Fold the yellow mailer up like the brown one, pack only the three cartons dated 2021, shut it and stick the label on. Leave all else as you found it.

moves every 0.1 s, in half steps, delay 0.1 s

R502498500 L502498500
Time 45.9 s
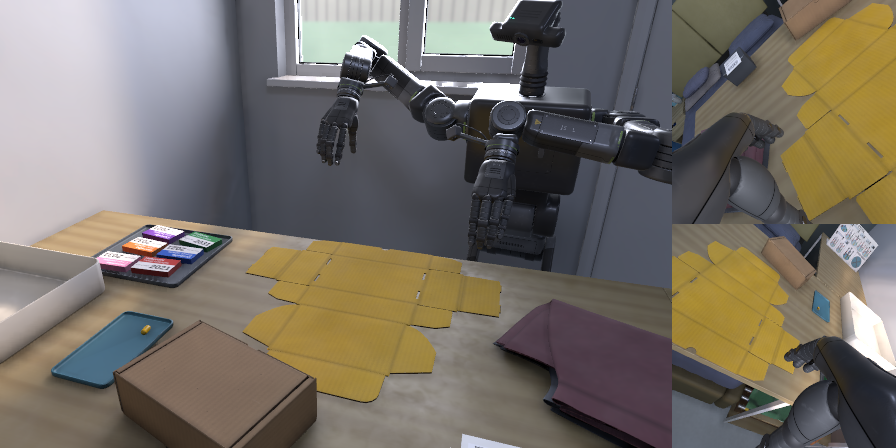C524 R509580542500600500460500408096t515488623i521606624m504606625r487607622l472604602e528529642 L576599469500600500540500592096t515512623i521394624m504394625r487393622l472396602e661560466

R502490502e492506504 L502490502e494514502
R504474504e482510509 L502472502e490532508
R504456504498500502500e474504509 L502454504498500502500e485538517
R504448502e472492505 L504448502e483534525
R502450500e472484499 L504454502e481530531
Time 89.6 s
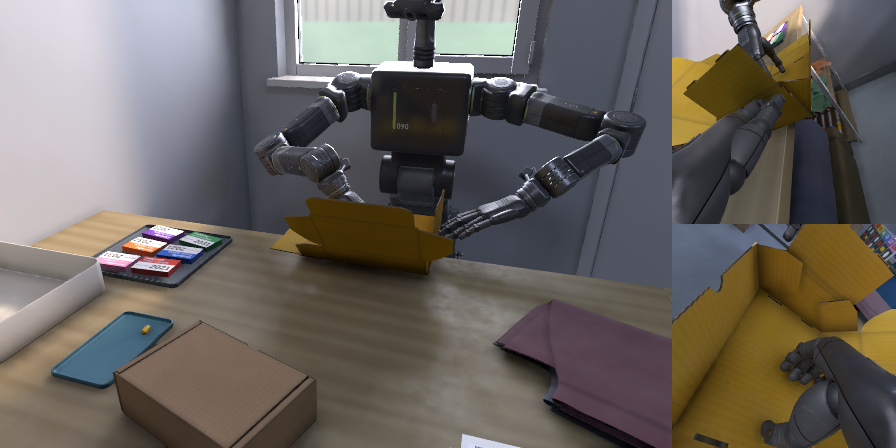C524 R519627507499600500591501459059t515512624i521589625m504583624r488586622l472588609e460591581 L589624502479598499598521506029t556396574i527357597m504347602r482358602l461377585e681568549

L584524493498482508500e544486556
L602514488498484508500m500498498e544476558
L597494484502482508500m500500501e538474555
L574480487510474508500m500502502
L544468490516468505500m500502503
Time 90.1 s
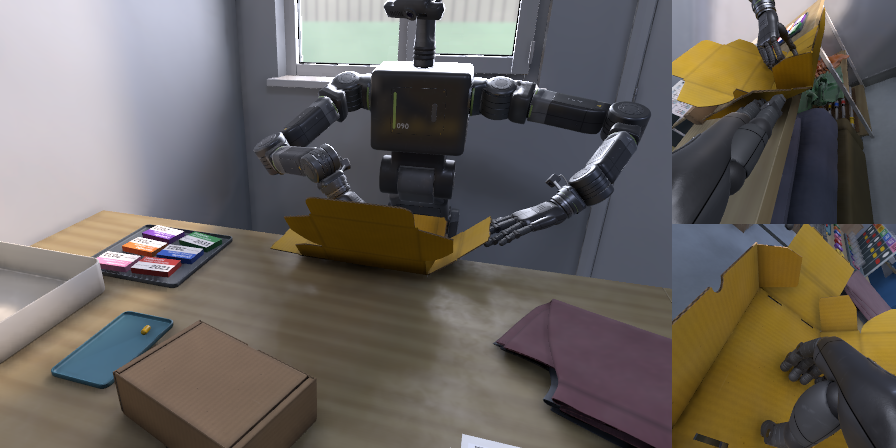C524 R519627507499600500591501459059t515512624i521588625m504583624r488586622l472588609e460591581 L609626500473596496594527519031t556396574i527357597m505344599r482358602l461377585e690565560

L516462493520466505500m500502502
L500456494520464503500
L492454496522464503500
L488452494522464505500
L486452493522464505500
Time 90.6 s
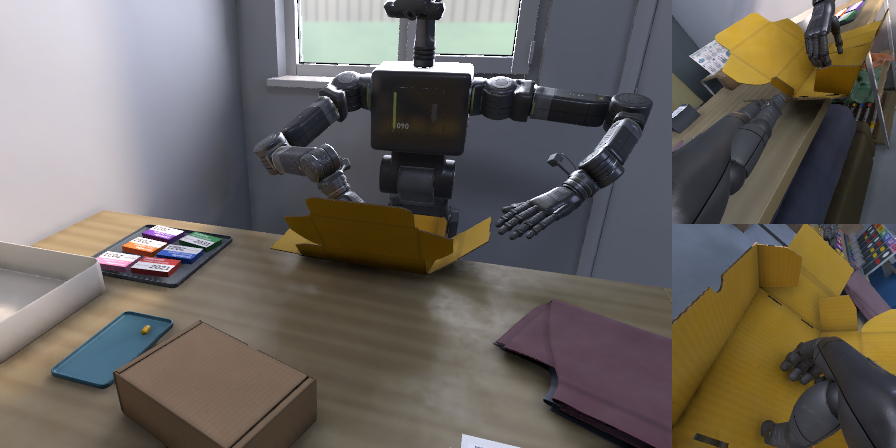C524 R519627507499600500591501459059t515512624i521589625m504583624r488586622l472588609e460591581 L612616500469595504583525551029t556396574i527357597m505347602r482358602l461377585e694560567

L486452489520462505500
L484450489520462505500
L486460491518470503500
L492478492
hold
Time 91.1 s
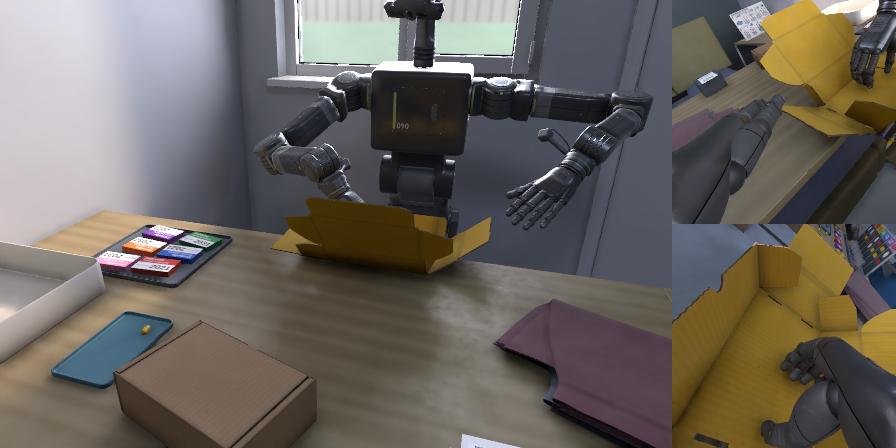C524 R519627507499600500591501459059t515512624i521589625m504583624r488586622l472588609e460591581 L609605498463593509563518575029t556396574i527357597m505347602r482358602l461377585e694558568

hold
L496500498
hold
Lr500496495
Lt510508504i499505505m500502502
Lt522532520i497513513m499513511r501502501l500501502
Lt515562539i495527523m499527518r503515512l503503504
Lt482586546i496528521m499540520r504524517l506509510
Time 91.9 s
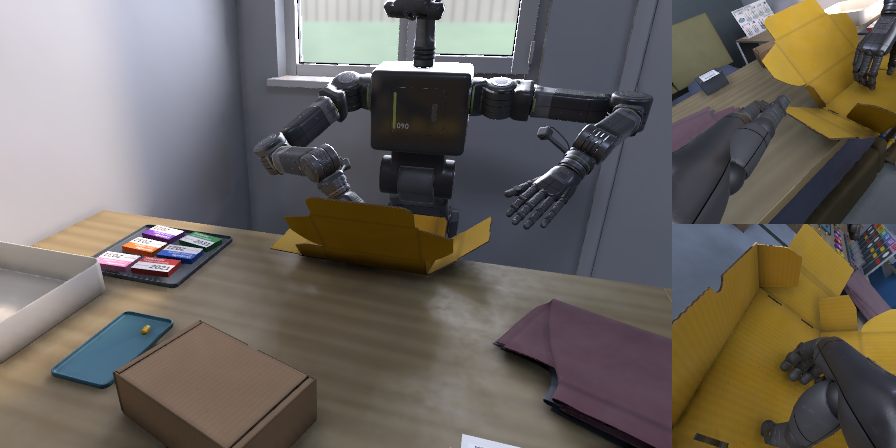C524 R519627507499600500591501459059t515512624i521589625m504583624r488586622l472588609e460591581 L609605498463593509563517575033t565404579i526361602m505350605r483358601l461377585e694558568

Lt446585533i497520513m500530511r503526514l510516514
Lt448560515i499515507m500521506l508512511
Lt464529501r501509503
Lt485514497r501506501l502504503
Lt492506498l501503502
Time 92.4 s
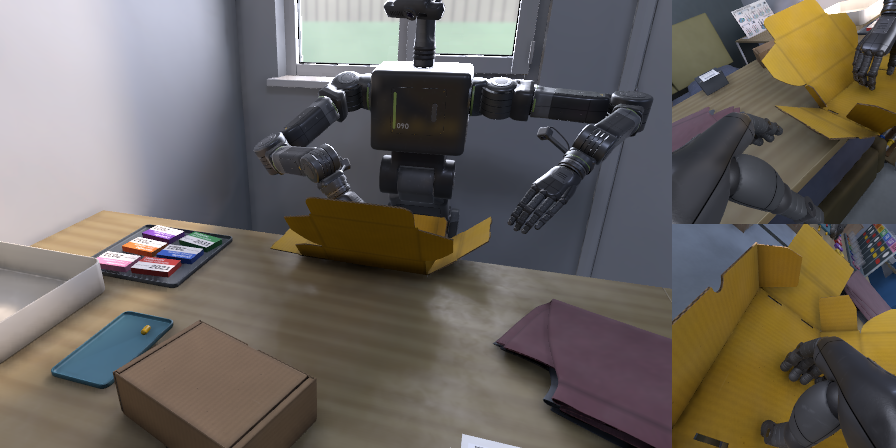C524 R519627507499600500591501459059t515512624i521589625m504583624r488586622l472588609e460591581 L609605498463593509563517575096t523506625i521393624m504392625r487389621l471393600e694558568

hold
R492530506t500497501 Lt498497501i500507502m500503500r500503500l501502501
R488506510506500508500t500493501i500501501m500507501r500504500l500504499 L494504500504496502500t499493501i500509501m500508500r500506500l501506503
R481478515508502506500t500484501i500509501m500515501r500511500l500510497 L488510502508492502500t500491501m500510500l501507504
R461458522510508494500t500481499i500510501m500518501r500517500l500511496 L484512505512492500500i500504500m500504500r500506500
